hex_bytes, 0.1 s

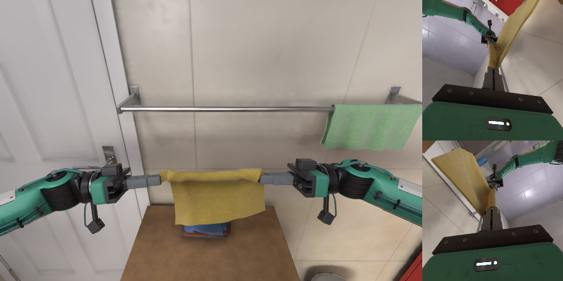R 124 306 383, -100 0 0, 0 -35 -94, 2. L -127 306 378, 99 -6 9, -7 34 94, 2. Base. Head 0 28. Camera 1459, 0 47 88, 100 0 0

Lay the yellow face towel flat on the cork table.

8117F6801800800800FFF811807801800800800FFF800800800800800
